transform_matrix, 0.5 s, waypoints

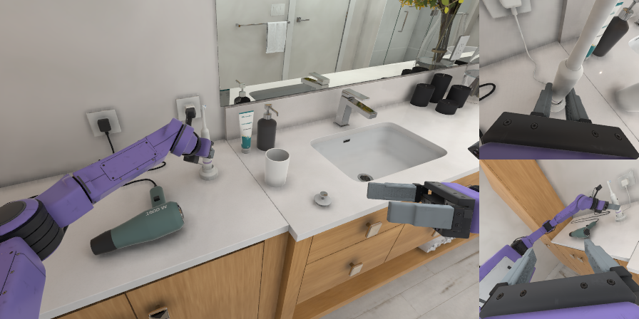R 496 -69 268, -20 98 -7, 89 15 -42, 94. L 736 389 95, 73 6 -68, 8 -100 0, 28. Camera 132 33 561, 76 30 -58, 37 -93 0
right matrix: 0.404 0.893 -0.197 0.496 0.146 0.149 0.978 -0.069 0.903 -0.424 -0.070 0.268; gripper: 0.094
left matrix: 0.680 0.082 0.729 0.736 0.055 -0.997 0.061 0.389 0.732 -0.001 -0.682 0.095; gripper: 0.028

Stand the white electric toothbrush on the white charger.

left matrix: 0.679 0.082 0.730 0.736 0.055 -0.997 0.061 0.388 0.733 -0.001 -0.681 0.086; gripper: 0.000
